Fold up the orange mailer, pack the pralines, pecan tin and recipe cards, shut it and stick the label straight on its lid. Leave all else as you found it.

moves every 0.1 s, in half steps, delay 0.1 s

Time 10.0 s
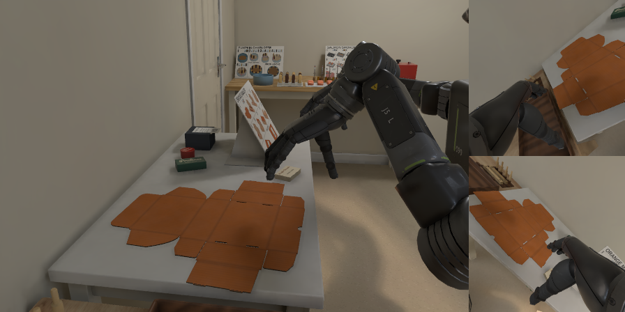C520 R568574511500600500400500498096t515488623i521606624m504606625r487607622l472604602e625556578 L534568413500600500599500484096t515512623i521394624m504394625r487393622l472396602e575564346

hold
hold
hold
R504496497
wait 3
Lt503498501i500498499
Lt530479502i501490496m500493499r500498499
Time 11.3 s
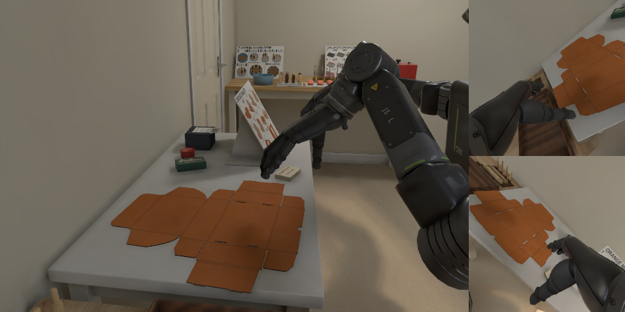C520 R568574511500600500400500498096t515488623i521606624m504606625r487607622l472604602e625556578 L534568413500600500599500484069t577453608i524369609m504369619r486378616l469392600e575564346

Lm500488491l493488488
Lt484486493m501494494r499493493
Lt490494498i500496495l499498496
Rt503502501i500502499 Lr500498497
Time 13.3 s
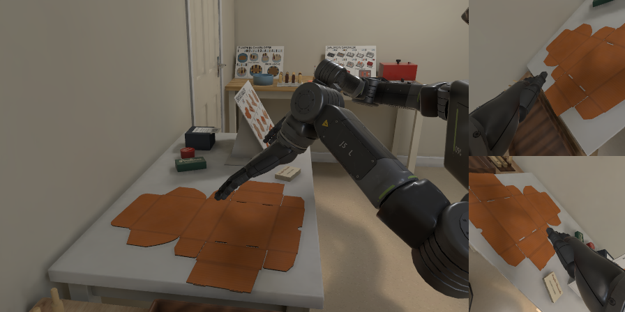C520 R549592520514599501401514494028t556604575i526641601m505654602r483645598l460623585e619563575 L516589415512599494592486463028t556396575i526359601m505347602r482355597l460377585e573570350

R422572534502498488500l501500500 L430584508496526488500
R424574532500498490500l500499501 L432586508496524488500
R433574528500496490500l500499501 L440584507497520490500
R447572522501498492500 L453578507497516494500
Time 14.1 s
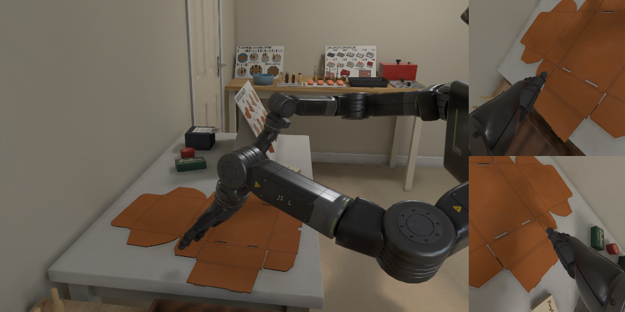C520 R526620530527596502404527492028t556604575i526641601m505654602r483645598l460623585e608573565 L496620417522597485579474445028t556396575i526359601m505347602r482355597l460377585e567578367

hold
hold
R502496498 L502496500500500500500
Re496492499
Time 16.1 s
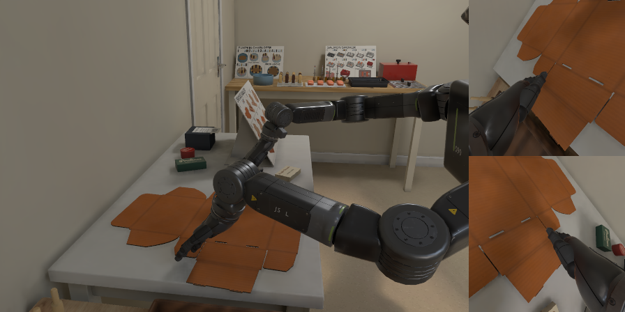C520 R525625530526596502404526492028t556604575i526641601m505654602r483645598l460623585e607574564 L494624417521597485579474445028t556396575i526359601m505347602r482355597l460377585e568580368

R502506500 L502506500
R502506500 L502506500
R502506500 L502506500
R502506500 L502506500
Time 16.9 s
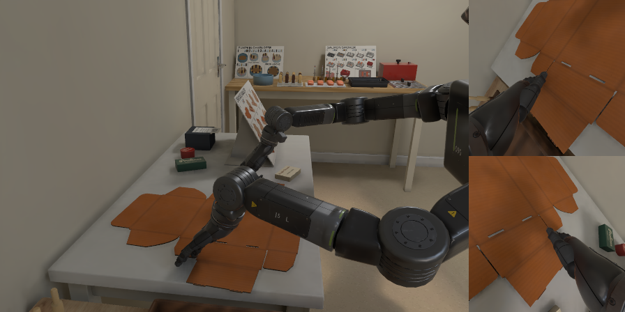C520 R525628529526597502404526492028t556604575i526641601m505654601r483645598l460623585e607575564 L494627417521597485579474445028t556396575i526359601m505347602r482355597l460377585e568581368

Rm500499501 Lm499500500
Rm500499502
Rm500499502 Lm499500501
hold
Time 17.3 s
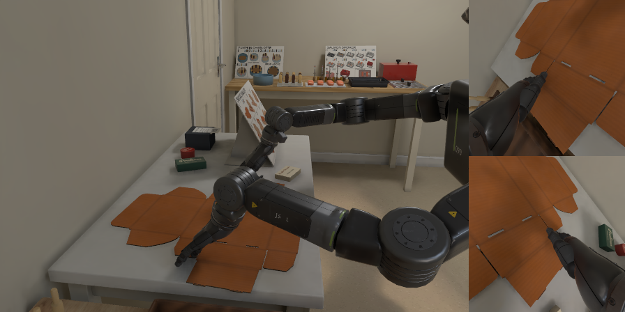C520 R525628529526597502404526492028t556604575i526641601m505654601r483645598l460623585e607575564 L494627417521597485579474445028t556396575i526359601m504346601r482355597l460377585e568581368

Lm500501501
Lm500503503
R505500493 L508500501
R510500486m499499501 L517502504m500501500
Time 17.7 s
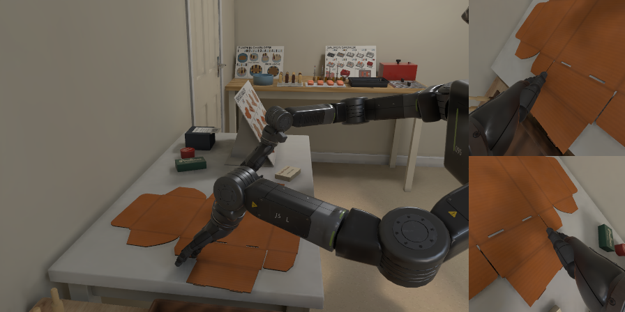C520 R525627529526597502404526492028t556604575i526641601m505654602r483645598l460623585e607575564 L494627417521597485579474444028t556396575i526359601m504347602r482355597l460377585e568581368

R515502482m500499500 L523504507
R517500479 L523502507
R515500482m501499500 L523500507m502501502
R515500482m502498502 L523498507m502500501
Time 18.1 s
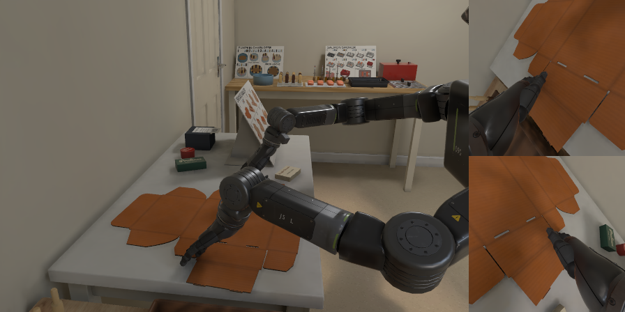C520 R527628526526597502404526492029t556604575i526641600m503654600r483645598l460623585e608576564 L498628418521597485579475445029t556396575i526359600m503346600r482355597l460377585e570582365

R526500484500498498500i501503496m502497502 L535500501i501497496m502501501
R540498484500496498500i501503495m502498502 L552500494500498498500i501497495m502502503
R552498484500494498500m503497503 L569498486500496498500i501497496
R556498485500494498500i501503495m503497504 L575498485500496498500i501497496m504503504
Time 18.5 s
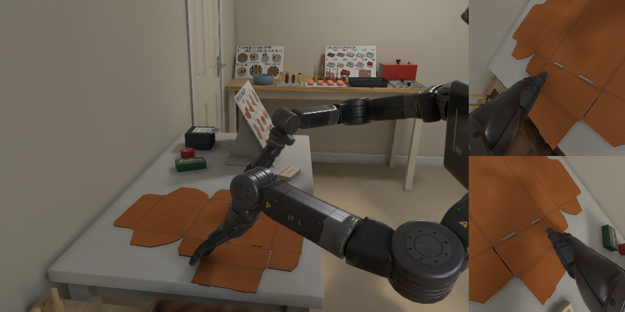C520 R532628523526597502404526491029t556604575i526642600m502654600r483645598l460623585e611576567 L505628418521597486580475446030t556396575i526358599m502345600r482355597l460377585e573585359

R554498486500494498500i501503496m504496504 L573498485500496498500
R553500488500494498500i500501499m504496504 L573500485i500498497
R553500488500494498500m504498503 L573500485500496498500i500499499m504503502
R555500490500492498500i500501499m505499502 L573500487m504502502
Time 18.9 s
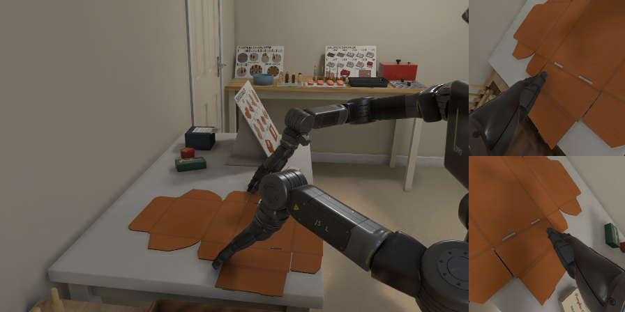C520 R542628521525597503404525488028t556604575i527642599m503652602r483645598l460623585e617576571 L519628415521597486582475448029t556396575i527358600m503346601r482355597l460377585e580586349

R557500491i500501498 L573500489499496496500m504503503
R555500492500494498500m505497503 L573500491i500499498m505503503e527494464
R553500492500494498500m505498503e527490516 L570498494499498496500i500499498m505503503
R550500495499492496500i500500499 L566500494500498498500i500499499
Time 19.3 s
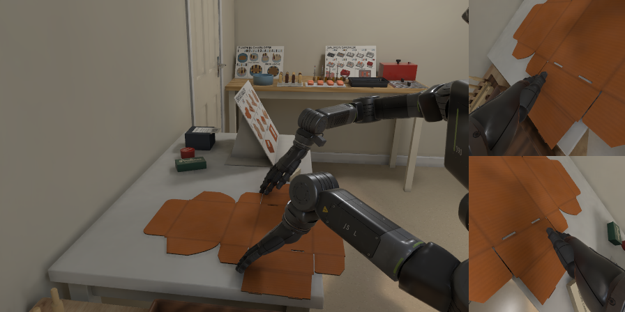C520 R552628520525597504404525486028t556604575i526641600m503653602r483645598l460623585e624576574 L532628412521597487584475451029t556396575i527358599m503347602r482355597l460377585e586586341

R542500496 L554500496500498498500i500500499m505503504
R532500497i500501499m505498502 L542500498
R520500497500496498500i501504495m506498503 L526500500i500499498m505503503
Ri501504494 Lm506502503
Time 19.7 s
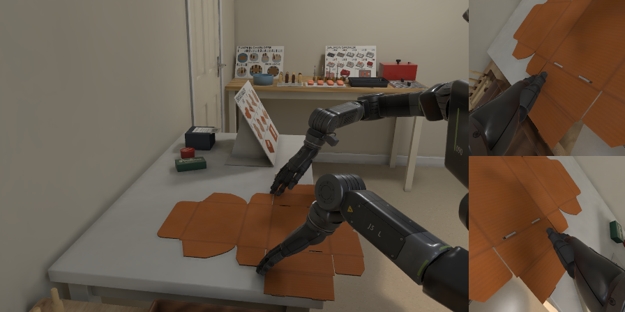C520 R559628519525597504405526483028t556604575i526640601m504654602r483645598l460623585e627574576 L541627411522597488585475453028t556396575i526359599m503347602r482355597l460377585e590585337

Lm506502502
Ri500500499
Lm506502502
Rm506497502
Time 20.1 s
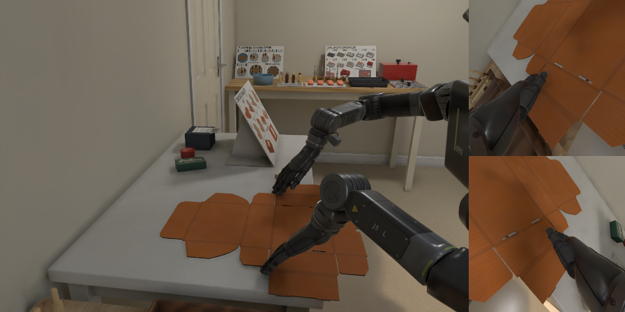C520 R560628519525597505405525483028t556604575i527640601m503654602r483645598l460623585e628574576 L542627411521597488585475453029t556396575i527357597m503348604r482355597l460377585e590585337

R502494498500496500500i500504495 L500498500500504498500m507501500
R504474499497488509500i500505494m507498501 L493484493503506504500
R510458497492480517500 L484474486507510507500m507500499
R520462487489472520500i500503496m506501497 L475470480510516511500m505499497
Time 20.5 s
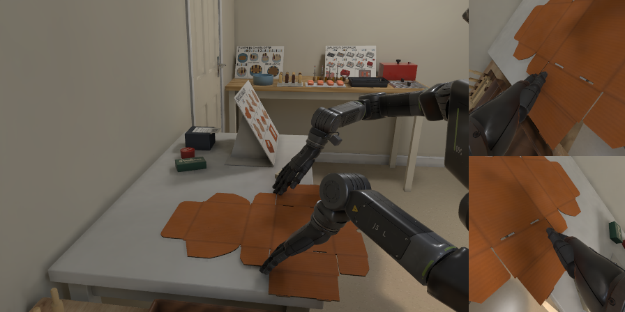C520 R560625519522598505405522480026t556604575i526641600m505648608r483645598l460623585e631573578 L541626411520597488585477452027t556396575i527357597m506351608r482355597l460377585e591584336

R531480475487466520500i500500499m505503495 L468474478510520513500m504497495
R536500470486464516500m498504495 L464488475510520513500m498496495
R538508468486464516500i500499500m495504495 L462496477510522511500m495496495
R539514466488464514500i501504495m495504495 L462504477509522509500
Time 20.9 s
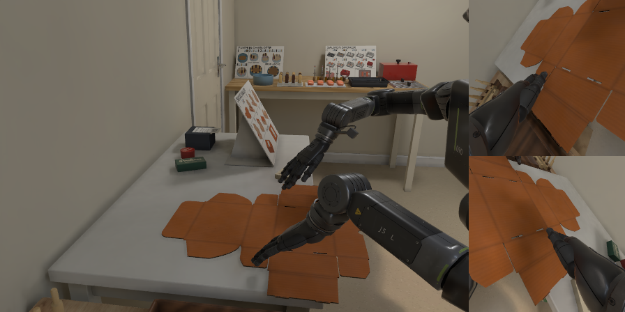C520 R565622514508600499410507458025t556604575i526639602m509649608r483645598l460623585e639571581 L535623407511599493579487441027t556396575i527357597m508351608r482355597l460377585e594582332

R541514463488464514500 L463504479509524509500
R541514464486464514500 L463506479511522508500
R541514465486466516500 L463506479511524508500
R543516465486464514500 L463508479509524509500
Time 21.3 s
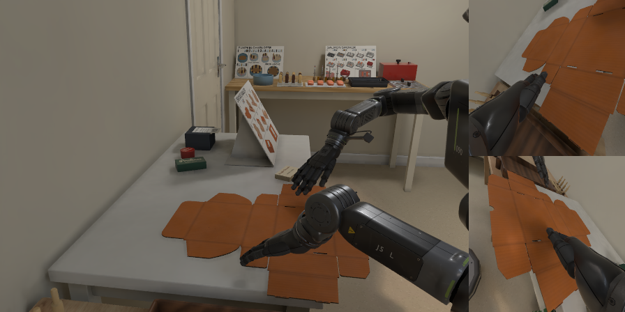C520 R572625507499600492422495437026t556604575i527641600m505649607r483645598l460623585e646571583 L527624403505600499570496428027t556396575i527357597m505351607r482355597l460377585e595582331

R543516465488464514500 L463506479510524511500
R541516463486464514500 L463506481510522511500
R539516466486466514500 L463506479509522509500
R539520466488464514500 L463510481509524509500
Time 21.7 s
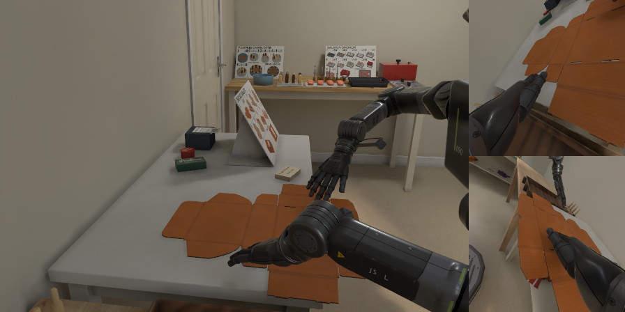C520 R580628500492598483440482422026t556604575i527641600m505649607r483645598l460623585e650571583 L519625400499600505558505418027t556396575i527357597m505351607r482355597l460377585e595583332

R535526466488464514500 L463510483509524509500
R529544465490464512500 L464516487509524509500
R520560469491468509500 L464522491509524507500
R511560480495478505500e478534487 L465530495509524507500
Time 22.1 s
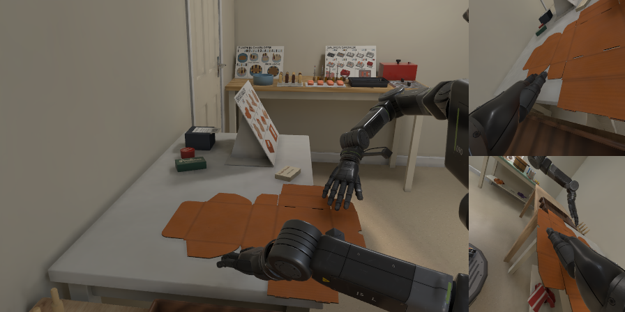C520 R586635493489596473462471412026t556604575i527641600m505649607r483645598l460623585e648576582 L512628397495599512543513411027t556396575i527357597m505351607r482355597l460377585e591587337

R505552491 L466536501511524506500
R502540498 L466542505511524506500
R502534500m500503496 L472542516513522506500
Rm500503496 L484536539515516506500
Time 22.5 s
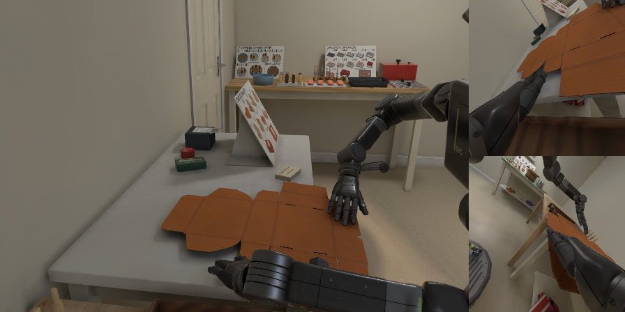C520 R587644491490595471468469410027t556604575i527641600m504650606r483645598l460623585e646580580 L505635398494598520528521406027t556396575i527357597m505351607r482355597l460377585e585592347

Rm500503495r500501499 L495528559519510505500
Rm500504495r500501499 L499520571523508507500
L499518573521508505500
R500500500m500503495r500500499 L497512575515510504500
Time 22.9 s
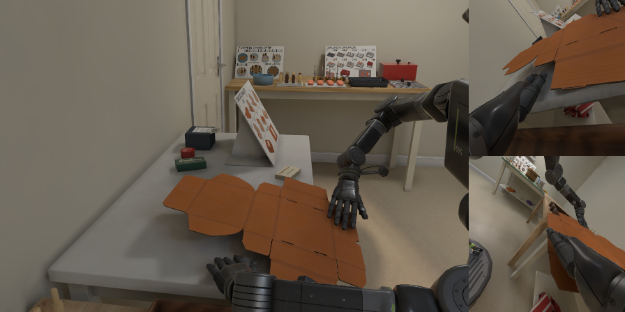C520 R587646491490595471468469410027t556604575i527641600m505652604r483646596l460623584e646581580 L503641409493594534520534408027t556396575i527357597m505351607r482355597l460377585e582597356

R500500500502500500500m500503495r500498501l500499501 L495506576509508503500e478506544
L495502572504506501500e479502537
R502500500m500502496r499500500l500499502 L494500568e483502535
Rm500502497r499500499l500500501 L496500565502500500500e485504537
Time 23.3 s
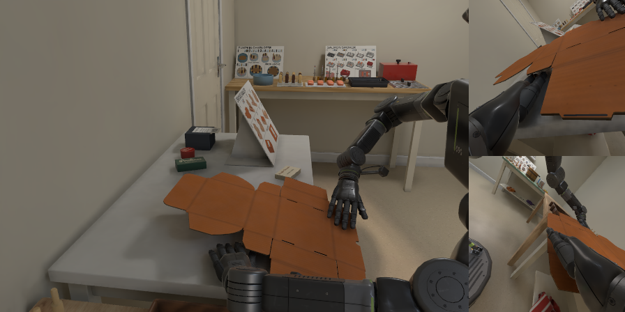C520 R586646491489595471469469410028t556604575i527641600m505652604r483644599l460623585e646581580 L502643424494592539515540409027t556396575i527357597m505351607r482355597l460377585e579599364

Rm500502498r499500498 L492496566
Rm500503497r499500498l500499501 L493498564500498502500m499496495
R502494500m500503496l500497503 L494498557
R502476498500504500500m500502497r499501497l500498502 L497498535
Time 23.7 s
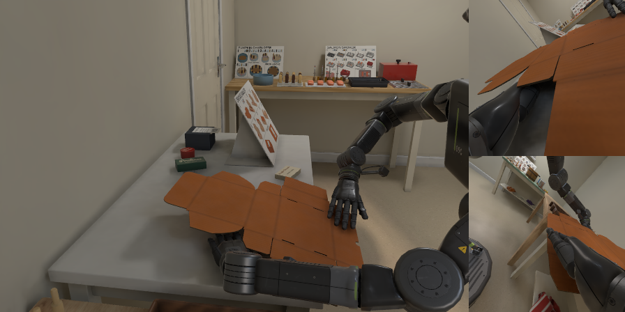C520 R587646491489595471468469410028t556604575i527641600m505654602r482644599l460623586e646581580 L501643437494592540515540410027t556396575i527357597m504350607r482355597l460377585e576599371

R499456494502510500500i500499500m500500499r500501497l500500499
R492446485502518500500m500499501r500503495
R483450470500524500500r500503496l500502498
R471466456500530500500i500505494e478530485
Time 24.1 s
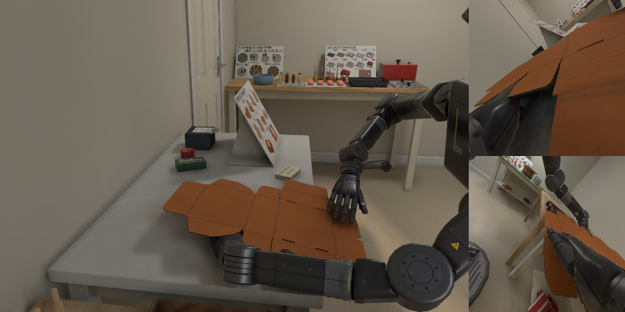C520 R585638489487595473462470413027t556604575i526638604m505654601r482643600l460622586e646578581 L501643440493592540515540410028t556396575i527357597m504350606r482355597l460377585e576599372

R461478443500534500500e472566472
R452486434500538500500e467592454
R447488431498542500500e462604437
R445488427498544500500
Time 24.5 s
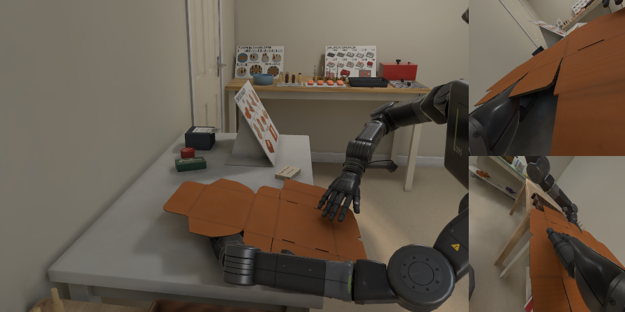C520 R577635479482595476443470423028t556604575i526640601m505654602r482643600l460623585e639593573 L501643440493592540516540410028t556396575i527357597m504350606r482355597l460377585e576599372

R445488427500544502500
R442488426500544502500
R442490426502544502500
R450504435500538500500
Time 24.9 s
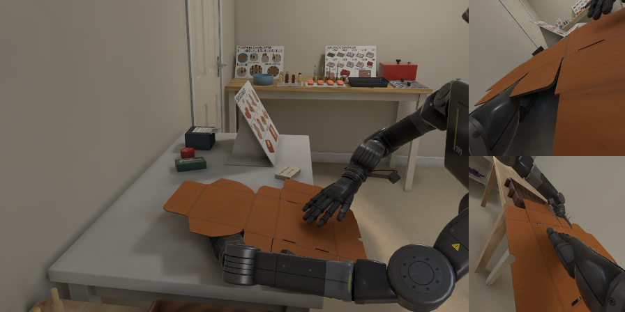C520 R566633465476595481424470443028t556604575i526640601m505654602r482643600l460623585e630612554 L501643439493592540515540410028t556396575i527357597m504350606r482355597l460377585e576599372

R458520448500530502500
R471538468502518502500
R483544484
R495542495r500501498
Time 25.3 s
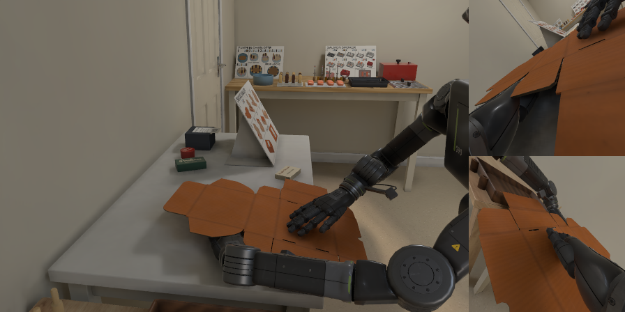C520 R558637456473595487415470457028t556604575i526640601m505654602r482644599l460623585e627620541 L501643439493592540516540410028t556396575i527357597m504350606r482355597l460377585e576599372

R502538500r500501498
R502538502i501502496
R504542501i501502497m500498502r501496503
R504536501i501497502r501499500
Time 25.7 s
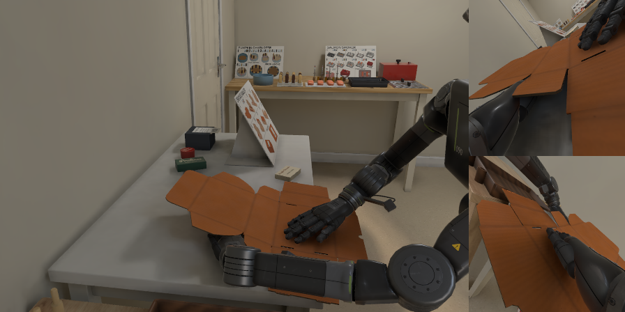C520 R557642456469594486416466458031t556604575i526644597m504656599r481646596l460623585e631622541 L501643439493591540515541410028t556396575i527357597m504350606r482355597l460377585e576599372

Ri501500499m500496504r502496503 Li500499499
Ri501497503m501496505r502499500
R506520501504498489500i502499499r502495503
Ri502496502r502499499
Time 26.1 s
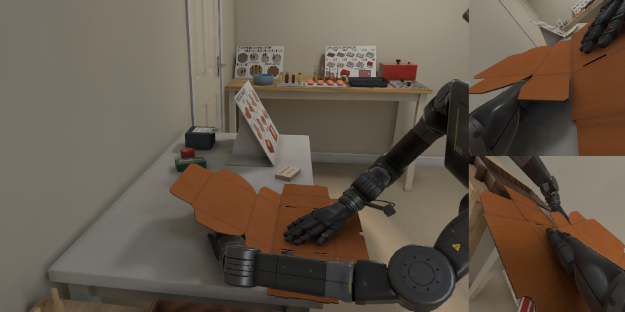C520 R557644456468594485416465458031t556604575i526645596m504656599r482646596l460623585e632622541 L501643439493591540515541410028t556396575i527356596m504350606r482355597l460377585e576599372

Ri502497501m501495506r502497500
Ri502498500m501493508r502499499l500501499 L504488499496504499500
Ri502497502r501498501 L510472499492518499500
Rm501492509r501498502 L520456497488530498500
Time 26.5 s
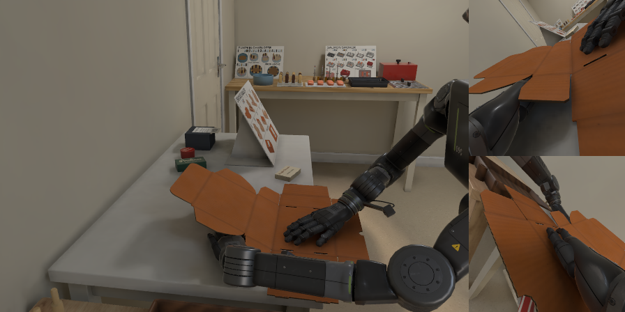C520 R557644456469594485416465458032t556604574i527646592m504657597r483647592l460624584e632622541 L501642439494592539514540409028t556396575i527356596m504350606r482355597l460377585e575598372

Ri502497504r501497504l500499501 L528446498486536498500t500500499i500500501
Ri501496505 L536450497486532498500
Ri501496506m501491511r500497505 L544456497490530500500t502500498
Rm500491511r500497505l499499500 L554470494496526499500t502500498i500500499
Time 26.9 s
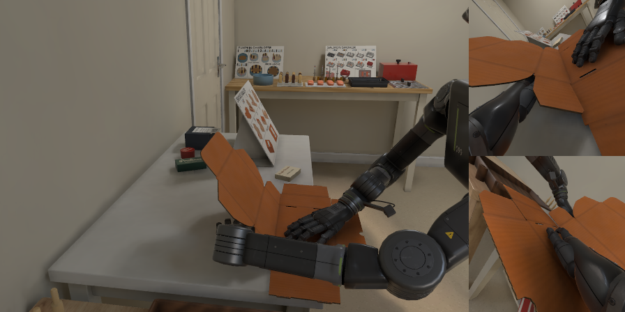C520 R557644456468594485416465458032t556604574i528645592m505657597r483647593l460624584e632622541 L506634438502595532494532405028t552396575i527356597m504350606r482355597l460377585e572592372

Ri500496506m500490511l499499501 L560482493500518500500i500501500
Ri500496506m500488513r499496505l500499501 L559498489t504500498i500500499e529518449
Rm500488513r499496505 L555510490502502500500t506501499e533520449
Ri499496506m500487513r499496505 L549520491504500499500t507501499
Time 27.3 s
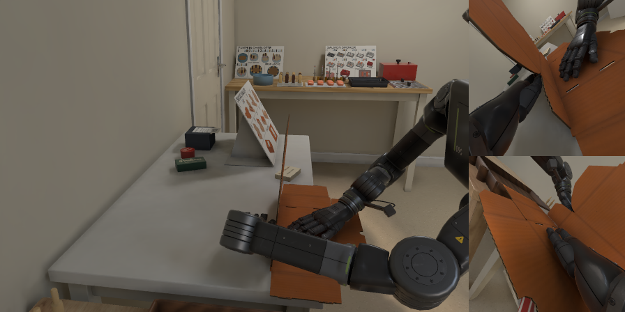C520 R557644456468593484417464458031t556604574i528645594m505656599r483646595l460623585e632622541 L517631437505595530485531406026t548394574i527357597m504350606r482355597l460377585e576594364

Ri499495506m500487514r499496505 L540526494508500499500t509502499
Ri499495506m500487514r499496506e484492502 L528524498508502499500t510503499i500500501
R503518504i499495507m500487514r500496506 L514518500t510503500
hold
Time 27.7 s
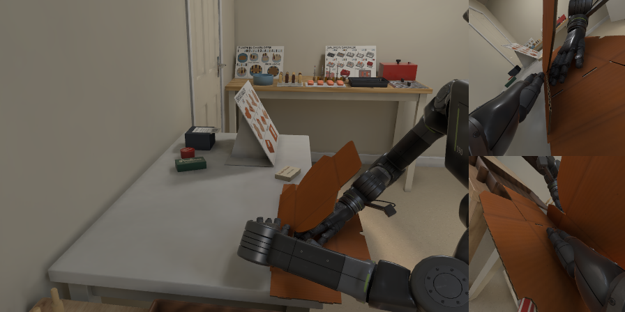C520 R557644456468593484417464458030t556604574i527644596m504655600r482646597l460623585e631621542 L524635436506594534485535407026t551394573i527356596m504350606r482355597l460377585e580598361

Ri500495506m501486513 Lt509504501
Rr500495505 Lt512505501
Ri500496504r500495506 Lt513506501
Ri499496504 Lt511505502
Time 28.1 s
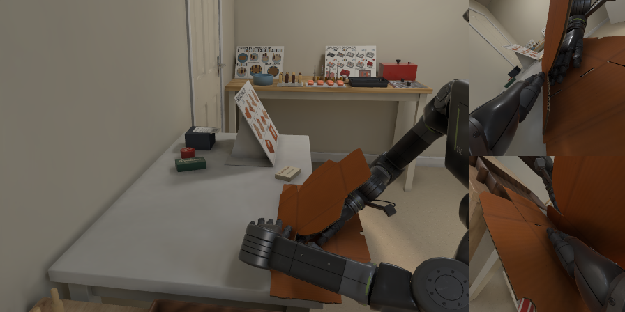C520 R557643456467593484417464458029t556604574i527643598m504653602r483644598l460623585e631621542 L524635436507594535485535408026t552394573i527356597m504350606r482355597l460377585e580598361

Rr500496504 Lt512506502
Ri499496504r500493507
Rm500488511r499497502 Lt513507502
Rr499498501
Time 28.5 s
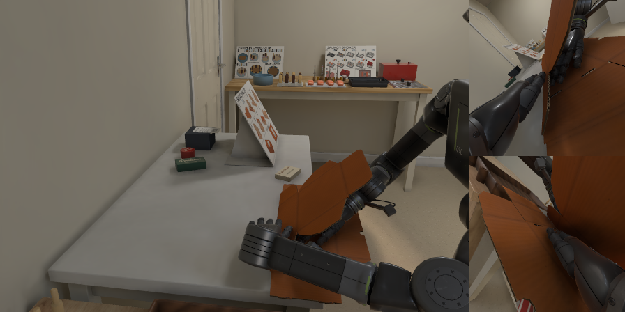C520 R557643456467593484417463458028t556604574i527642598m505653603r483643600l460623585e631621542 L524635437507594535486535408027t553395574i527356597m504350606r482355597l460377585e580598361

Lt514507501
Ri499497503m500489511r499498500 Lt512506502
Rr499498500
Rm500489511 Lt512506501
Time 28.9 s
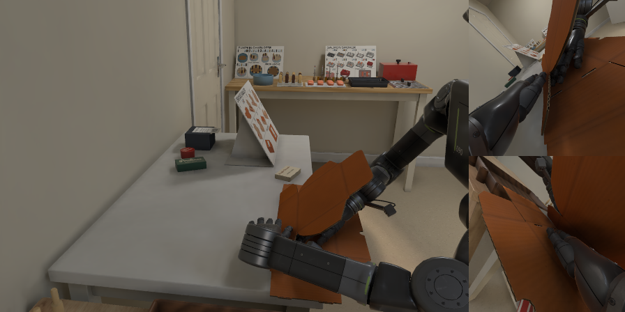C520 R557643456467593484417464457029t556604574i527643597m504654601r482644597l460623585e631621542 L523635437507594535486535408027t554395574i527356597m504350606r482355597l460377585e580598361

Ri499497504 Lt514507501
Rr500499500
Rr499500500 Lt514507501
Ri499496504
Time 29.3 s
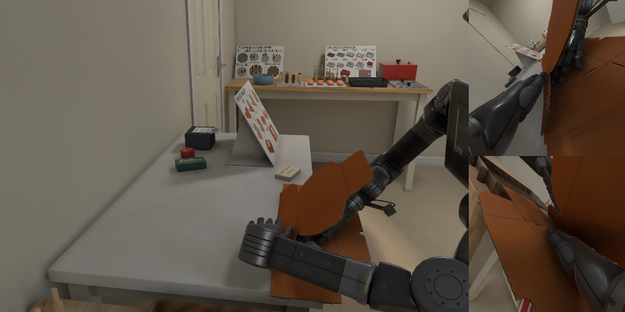C520 R557644456468593484417464457030t556604574i527644596m504654601r482645596l460623585e631621542 L523635437507594535486535408028t554396574i527356597m504350606r482355597l460377585e580598361

Ri499497503m500487513r500497504
Rr500500501 Lt514507501
Ri499496504
Ri499495505m500486513r500499502 Lt513507501
Rm500486514r501497504
Rr501496505 L497502496t507504502
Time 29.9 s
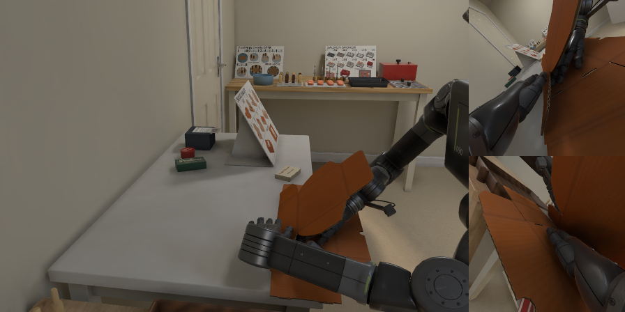C520 R557644456468593484417464457030t556604574i527644596m504654601r482645597l460623585e631621542 L523635437507594535486535407029t555397574i527356597m504350606r482355597l460377585e580598361

Ri498495506m500486514 L486490498495502505500t506503502
L470480501493502505500t504502502
L456478505493502505500t501501502
L451486507496500503500t498499501i500500499
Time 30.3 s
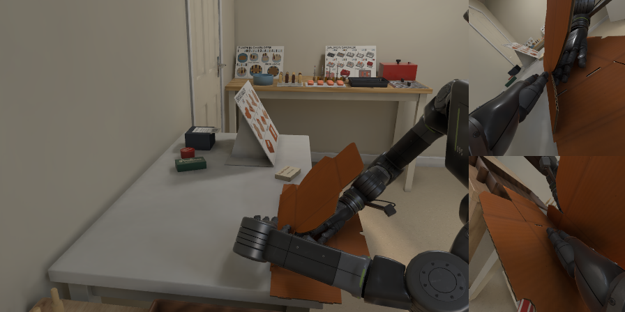C520 R557643456467593484417464458029t556604574i526643597m504654602r482645598l460623585e631621542 L519632437506595531485532406031t558399575i527356597m504350606r482355597l460377585e576595364

Rm501486513 L451494507498496500500t496498500
Ri499496505 L453502507498492500500t496498500
L456508505500488502500t496498499
Ri499496504r502497503 L460514504500484502500t498499499
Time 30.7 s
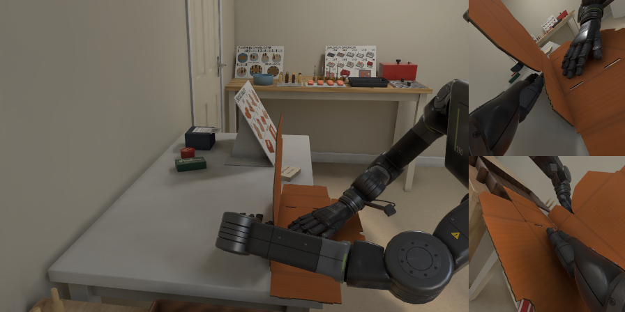C520 R557643456467593484417464458029t556604574i527643597m504653602r482644598l460623585e631621542 L510632438504595531489531406028t554396576i527357596m504350606r482355597l460377585e572592372

Ri499497504 L466522501502482502500t501499499
L474520502504484501500t503500499
L486514500502490500500
Ri499497503
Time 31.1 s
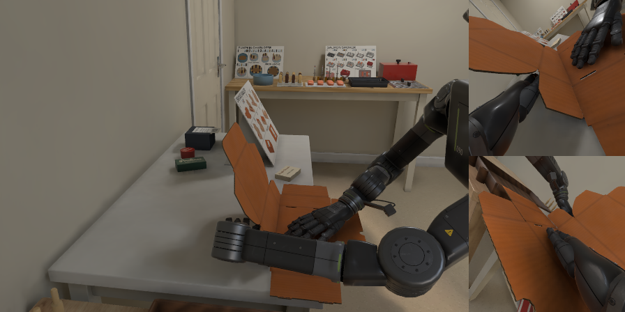C520 R557643456467593484417464458029t556604574i527644597m505653602r483644598l460623585e631621542 L504635438501594533498533406028t555396574i527357596m504350606r482355597l460377585e571593374

Ri499496504 L500500502500498500500
Ri499497503
Ri499497503
Ri499496503
